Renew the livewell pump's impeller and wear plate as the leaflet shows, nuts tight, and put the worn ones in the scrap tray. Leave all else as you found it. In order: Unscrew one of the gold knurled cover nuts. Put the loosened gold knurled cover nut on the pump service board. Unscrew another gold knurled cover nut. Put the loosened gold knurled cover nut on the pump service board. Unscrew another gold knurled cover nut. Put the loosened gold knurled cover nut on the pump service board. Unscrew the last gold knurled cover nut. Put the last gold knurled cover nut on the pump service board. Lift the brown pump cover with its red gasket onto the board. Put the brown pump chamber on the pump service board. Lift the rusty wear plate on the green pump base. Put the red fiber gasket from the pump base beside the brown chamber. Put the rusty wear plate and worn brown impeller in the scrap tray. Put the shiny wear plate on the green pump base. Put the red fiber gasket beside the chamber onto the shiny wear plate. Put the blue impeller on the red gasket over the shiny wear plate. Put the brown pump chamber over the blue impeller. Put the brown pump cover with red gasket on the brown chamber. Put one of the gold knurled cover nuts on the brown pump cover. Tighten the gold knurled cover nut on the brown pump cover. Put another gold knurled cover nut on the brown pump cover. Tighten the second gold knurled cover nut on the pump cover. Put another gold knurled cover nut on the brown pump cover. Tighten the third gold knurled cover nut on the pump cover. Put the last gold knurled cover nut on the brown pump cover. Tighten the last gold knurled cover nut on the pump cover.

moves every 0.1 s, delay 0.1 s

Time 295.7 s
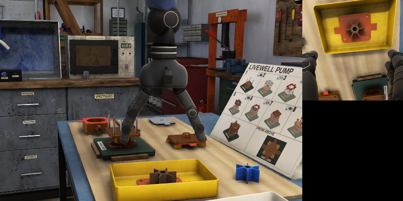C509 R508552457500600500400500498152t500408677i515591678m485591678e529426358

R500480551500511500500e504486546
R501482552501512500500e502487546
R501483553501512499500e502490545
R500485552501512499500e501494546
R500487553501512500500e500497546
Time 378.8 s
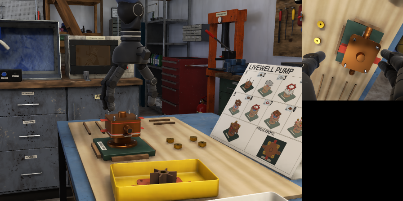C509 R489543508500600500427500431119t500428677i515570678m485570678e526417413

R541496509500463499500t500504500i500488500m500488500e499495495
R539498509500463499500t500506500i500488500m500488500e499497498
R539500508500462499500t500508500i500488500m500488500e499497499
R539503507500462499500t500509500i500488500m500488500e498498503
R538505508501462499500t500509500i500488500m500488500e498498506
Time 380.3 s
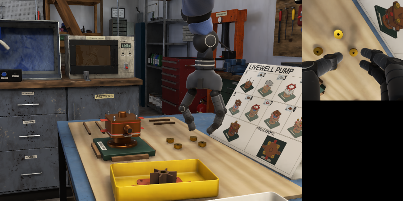C509 R540567519499600500596501471037t500468677i515527678m485528678e529427423

R498505501t500506499i500496499m500496499
Rt500516496i500490497m500490497
Rt500500501i500501500m500501500
Rt500497501
R498499500t500493502i500507502
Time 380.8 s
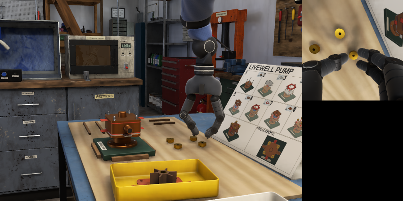C509 R540569519500600500597500475022t500477675i515521676m485521676e529428423

R497506498i500503501m500503501
R497515496
R498516496
R499510499
R499504500
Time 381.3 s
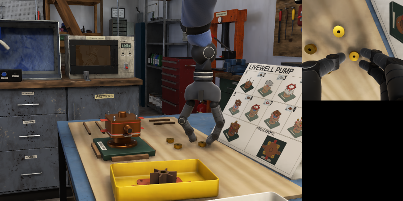C509 R540575518500600500597500475031t500472676i515526678m485526678e530432423

R498502500
R498501500
hold
hold
R499499501t500501500i500498500m500498500
Rt500509500i500491500m500496500
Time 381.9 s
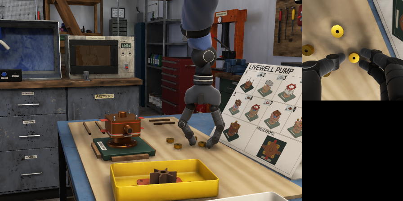C509 R539576518500600500597500475031t500472676i515526678m485526678e530432424

Ri500496500m500496500
Rt500504500i500496500m500496500
Rt500503500i500496500m500496500
Rm500496500
Rt500500501i500501500m500500501
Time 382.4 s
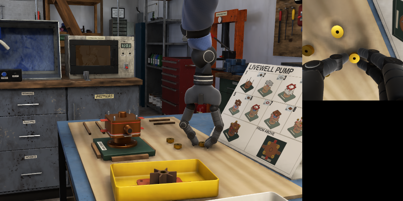C509 R539576518500600500597500475017t500480676i515519678m485521678e530432424

R499499501t500502499i500500499m500499499
hold
Rt500503499i500497500m500497499
hold
R499497500
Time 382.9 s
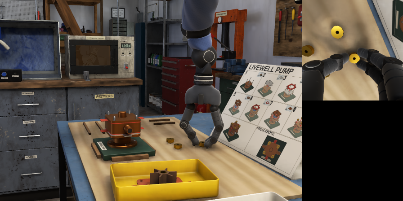C509 R540576518500600500597500475016t500481676i515518678m485520678e530432424

R499495500
R498493500
R498490500t500503499
R499488501
R499487501
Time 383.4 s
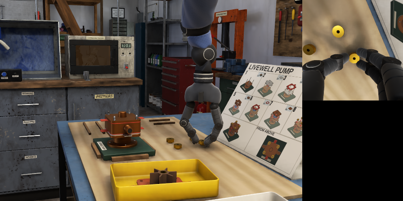C509 R539573518500600500597500475015t500481676i515518678m485520678e530430423

R499490500
R499494500
hold
hold
hold
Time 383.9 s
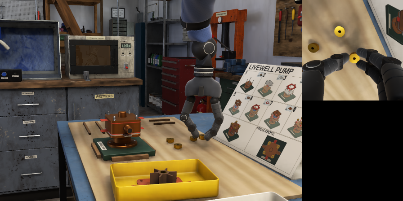C509 R540570518500600500597500475015t500481676i515518678m485520678e529429422

R499495500
R498491500500499500500
R493481499500495500500
R487471496500490500500
R475465492500488500500
R464467489499487500500
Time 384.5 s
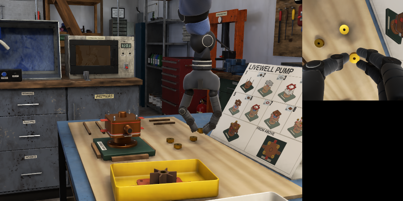C509 R536561517500600500599500485015t500481676i515518678m485520678e527420418

R458471487499486500500e489474489
R455474486500486500500e490476488
R453478485500486501500e491479487
R453481485499485501500
R452484484499485501500
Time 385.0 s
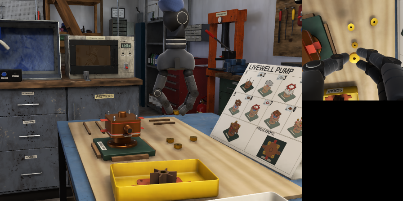C509 R513547508501600501599499511015t500481676i515518678m485520678e521406411

R451485485499485501500
R450487484499486501500
R449489484499486501500e492487496
R450492484499486501500e492488498
R452495485499487501500e494491501
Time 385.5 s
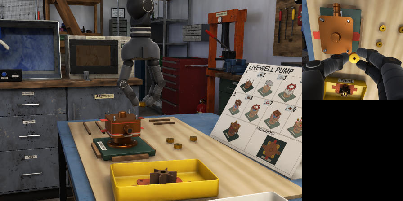C509 R487541498501600500593499538015t500481676i515518678m485520678e516398408

R462502488500488501500e498498504
R474508493500490501500e502503506
R486510497499494501500e505507505
R495508499e504508503
R498505500500500501500e504506500
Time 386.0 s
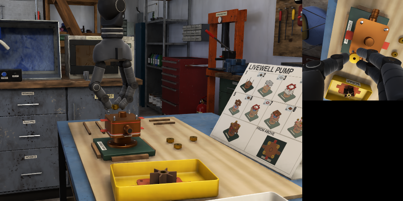C509 R473543493501600500585500553015t500481676i515518678m485520678e515398411

R498504500
R498502500
R498502501
hold
hold
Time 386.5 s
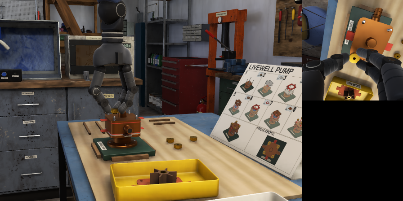C509 R473546493500600500585500553015t500481676i515518678m485520678e516399412

hold
R499500500
R499501500
R499502500
R499502501
R498502501
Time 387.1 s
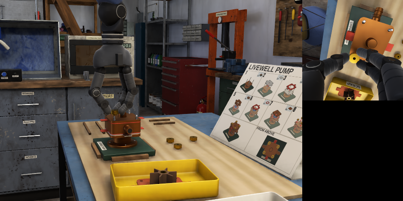C509 R473547493500600500585500553015t500481676i515518678m485520678e516400413

R498502500
R498502500
R499502500
hold
hold
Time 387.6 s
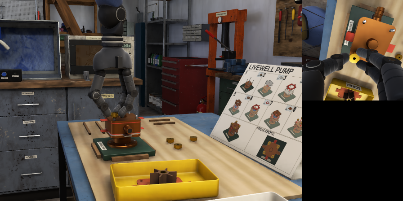C509 R473548493500600500585500553015t500481676i515518678m485520678e517401413

hold
R499500501t500503499i500497498m500497499
R499501501t500504499i500496498
Rm500496499
R499500501500503500500
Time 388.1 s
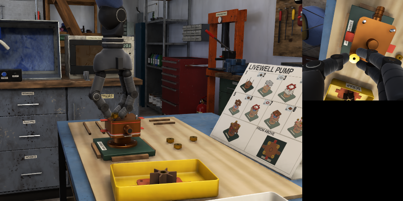C509 R473549493500600500585500553014t500481676i515517677m485519678e517401414

R499500501500520500500i500498499m500497499
R499500501500538499500e504506499
R499499501500546499500
R499498501500547500500e504506498
R500499500500548500500
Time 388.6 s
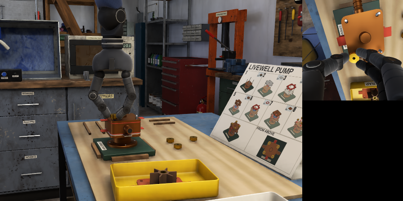C509 R473549494500600500600500490014t500481677i515516677m485519678e519404414

R500499500500548500500e505507497
R500499500500548500500
R500499500500548500500e505508497
R499499500500547499500
R499499499500547499500
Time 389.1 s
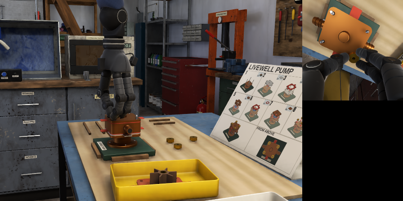C509 R474549494500600500554500416014t500481677i515516677m485519678e521407413

R500499499500547500500e505507495
R499499499500548500500
R499499499500547500500e504507497
R499499499500547500500
R499499499500548500500
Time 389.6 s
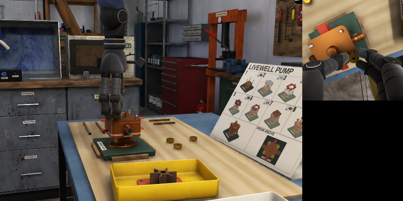C509 R474549494500600500468500405014t500480677i515516677m485519678e523411412

R499499499500547500500e504507497
R498499499500547500500
R498499499500547500500t500506498i500500501m500498500e503507498
R498499499500547500500
R498499499500548500500e504507497
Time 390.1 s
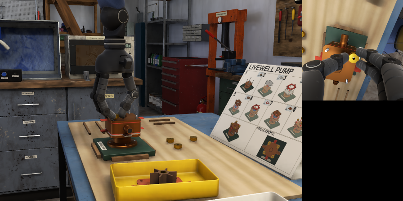C509 R475549494500600500406500466014t500481677i515516677m485519678e525414410

R498499499500547500500
R497499499500547500500
R497499499500547500500e504507497
R497499500500548500500
R497499500500548500500e503507498
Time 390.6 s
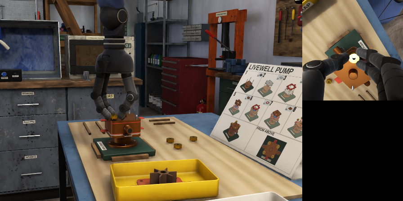C509 R474549493500600500415500552014t500481677i515517678m485519678e527417410

R497499500500548500500
R497499501500547500500e504507498
R498499501500547500500
R498499501500547500500e503506498
R498499501500547500500
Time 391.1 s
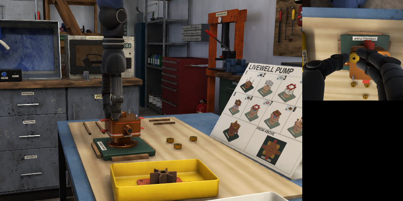C509 R474549493500600500488500599014t500481677i515517678m485519678e528420410

R498499501500547500500e504507497
R498499501500546500500
R499499501500531500500e502504497
R499499501500513500500
hold
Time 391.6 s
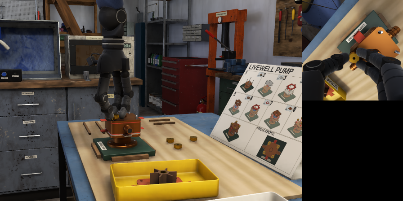C509 R473549493499600500550501586014t500481677i515517678m485519678e529422410

hold
Rt500504498i500499499
Rt500502500i500499500m500499500
Rt500499500i500501500m500501500
R499499500500496499500t500498500i500502500m500502500
R499499500500480499500t500497500i500504500m500504500
R499499500500462500500t500496500i500505500m500505500e500498497
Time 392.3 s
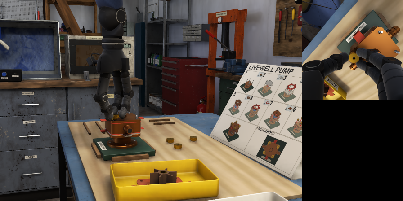C509 R473549493500600500539500592018t500479677i515519678m485521678e529422410

R500499500500453500500t500495500i500506500
R500499500500452500500e499496497
R499500500500452500500
R499499501500453500500e498497499
R499499501499453500500
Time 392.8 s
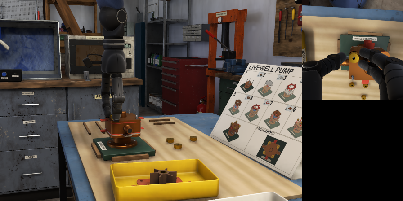C509 R474550493500600500452500588028t500474677i515524678m485525678e528419410

R499499501499452500500e498496500
R499499501500452500500
R500499501500452500500e498495498
R500499500500452500500
R499499501500452499500
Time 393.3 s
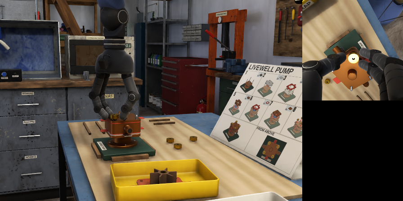C509 R474550493499600500401499516028t500474677i515524678m485525678e526416410

R498499501500452499500e498495500
R498499502500453500500
R499498502500452500500e498495499
R499499501500452500500
R498499501500452500500e497495500
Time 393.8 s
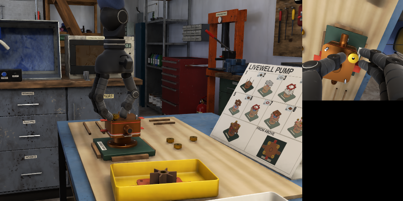C509 R474550494500600500427500432028t500474677i515524678m485525678e525413411

R498499501500453500500
R498499501500453499500
R498499501500452499500e497495501
R498499501500452500500
R498499500500453500500e496494500
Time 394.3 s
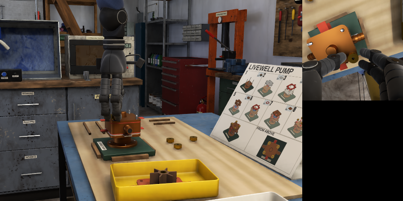C509 R474550494500600500509500400028t500474677i515524678m485525678e522410412

R497499500500453500500
R497499501500452500500
R498499500500452500500e497496500
R499499500500453500500
R498498500500452500500
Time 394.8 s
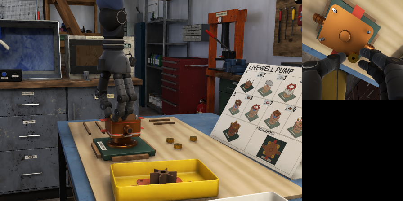C509 R473550494500600500584500445028t500474677i515524678m485525678e520406413

R498499499500452499500e496495501
R498499499500452499500
R498499500499453500500
R499499500499452500500e497495500
R499499500500454500500
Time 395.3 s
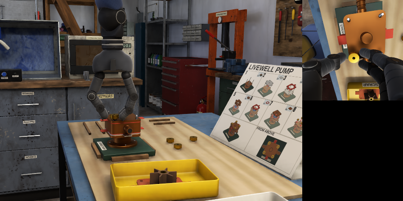C509 R473550493500600500595500533028t500474677i515524678m485525678e518403414

R498498500500469500500
R498499500500488500500
hold
hold
hold
Rt500506500i500496501m500494500
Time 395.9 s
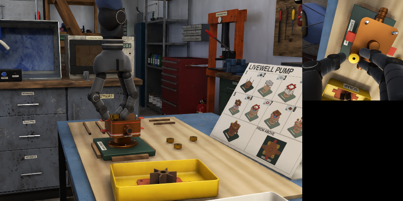C509 R473550493500600500582500557028t500474677i515524678m485525678e517402414

hold
R499499500t500506500i500495500m500494500
Rt500505500i500494500m500494500
Rt500503499i500497499m500498499
R499499501500503500500t500505498i500496499m500496499
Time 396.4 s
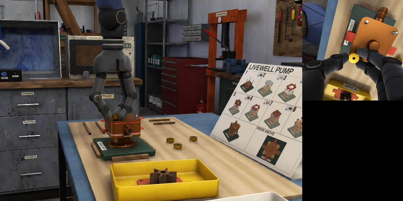C509 R473550493500600500582500557014t500481677i515518678m485518679e517402414

R499499501500520500500t500507497i500496498m500495498e502502499
R499499501500538500500
R499498502500546500500t500508497i500495498m500494498
R499498502500548500500m500495498e504507498
R499499501500548499500i500496499
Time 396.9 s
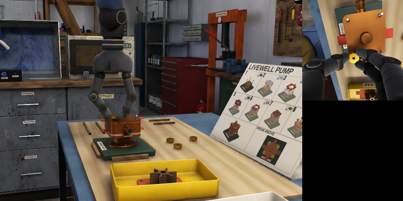C509 R473550493499600500600501495012t500482676i515516677m485516678e519404414

R499498501500548499500e504506498
R500498501500548500500
R500499501500548500500e505507496
R500498501500548500500
R500498500500547500500e505507496
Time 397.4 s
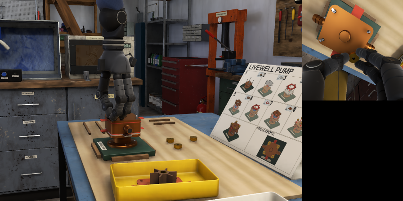C509 R473550494500600500557500418012t500482676i515516678m485516678e521408413

R500499500500547499500
R500498500500548499500e505507497
R500498499500548500500
R500499499500548500500e504507496
R500498499500548500500
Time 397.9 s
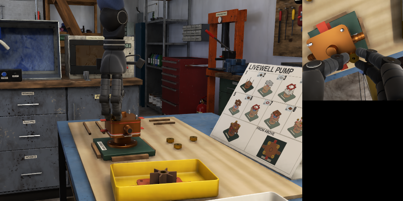C509 R474550494499600500471500404012t500482676i515516678m485516678e523411412

R499498499500548499500e504506496
R499499498500547499500
R498498498500547500500e504506496
R498498498500548500500
R498499498500548500500e504507497
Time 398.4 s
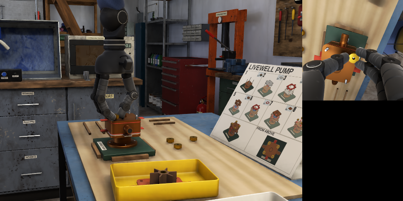C509 R474550494500600500407500464012t500482676i515516678m485516678e525414411

R498499498500547500500
R498498498500547500500e504506496
R497498499500548500500
R497499499500548500500e504507497
R497499499500548501500
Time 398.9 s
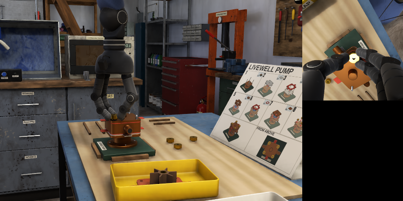C509 R474550493500600500414500551012t500482676i515516678m485516678e527417410

R497498499500548500500e503506497
R497498500500548500500
R496498500500547500500e503506498
R497498500500548500500e503506498
R497499501500548500500
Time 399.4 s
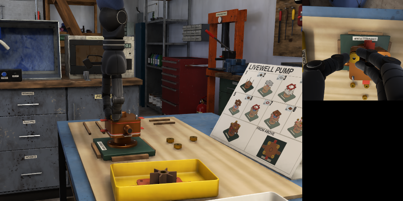C509 R474550493500600500487500599012t500482676i515517678m485517678e528420410

R497499501500548500500e504507498
R497498501500547500500
R498498501500532500500
hold
hold
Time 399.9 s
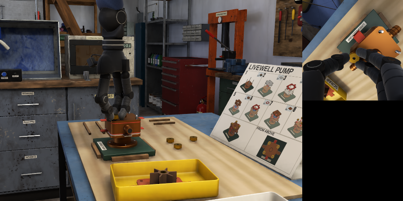C509 R473550493500600500550500587012t500482676i515517678m485517678e530423410

Rt500505498i500498499m500497499
hold
Rt500502500i500499500m500499500
R498498501500499500500t500499500i500501500m500501500
R498498501500484500500t500498500i500502500m500502500e499497498
R499499500500465500500t500497500i500503500m500503500
R499499500500455500500t500496500i500504500m500504500e498495498
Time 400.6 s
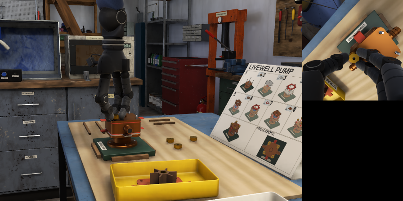C509 R473550493500600500534500594016t500480677i515518678m485518678e529422410

R499499500500453500500t500495500i500505500m500506500
R499499500500452499500i500504500m500505500
R500499500500452500500i500503500m500503500e498496498
R500499501500452500500
R500498501500452500500
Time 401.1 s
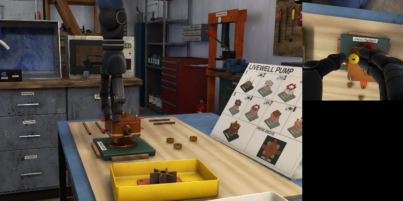C509 R474550493500600500447500585027t500475677i515524678m485524678e528419410

R499499500500452499500e497496500
R499499501500453499500
R499499501499453500500e498495500
R499499501499452500500
R499499501500452500500e497495500
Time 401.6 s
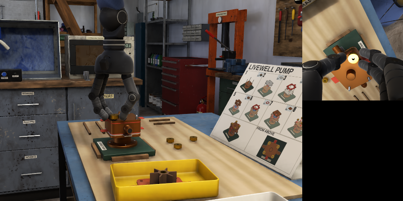C509 R474550493500600500401500511027t500474677i515524678m485525678e526416411

R499499501500453500500
R499498501500452500500
R498498502500452500500e498496500
R498499502500452499500
R498499501500452499500e497494501
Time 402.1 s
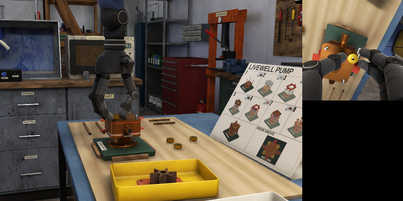C509 R474550494500600500430500428027t500474677i515524678m485525678e524413412

R498499501500452500500
R498499501500453500500e498495499
R498499500500453500500
R498498501500452500500e497495499
R497498501500452500500
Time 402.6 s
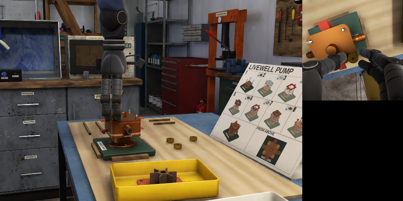C509 R474550494500600500514500401027t500474677i515524678m485525678e522409413

R497499500500452500500
R498499500500453500500e497495500
R499499500500453500500
R498499500500453499500
R498499500500452499500e497495500
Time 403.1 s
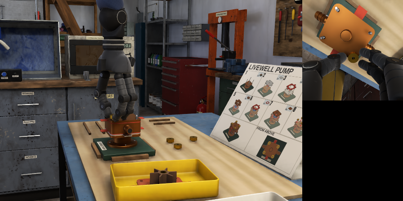C509 R473550494500600500587500450027t500474677i515524678m485525678e520406414

R498498500500452500500
R498499499499452500500e497495499
R499499499499452500500
R499499500500452500500e497495500
R499498500500465500500
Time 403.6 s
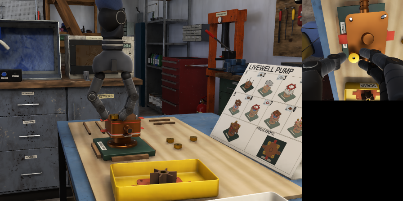C509 R473550493500600500592500538027t500474677i515524678m485525678e518402414

R498499500500485500500
hold
hold
Rt500502500m500499500
Rt500506500i500495500m500495500
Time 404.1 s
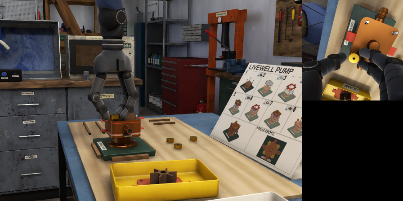C509 R473550493500600500582500558027t500475677i515524678m485524678e517402414

hold
Rt500506500m500495500
Rt500504500i500495500m500495500
Rt500501499i500499500m500499500
R499499501500503500500t500504498i500498499m500498499
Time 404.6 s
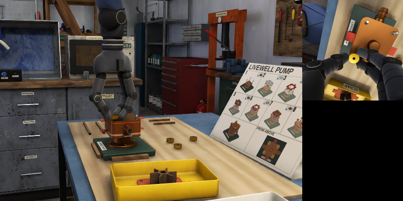C509 R473550493500600500582500557016t500480677i515519678m485519679e517402414

R499499501500520500500t500507497i500497498m500496498
R499499501500538500500t500509497i500496499m500494498e504506498
R499498501500546500500i500497499
R499498502500548499500i500497499
R500499501500548499500i500496499e504507498
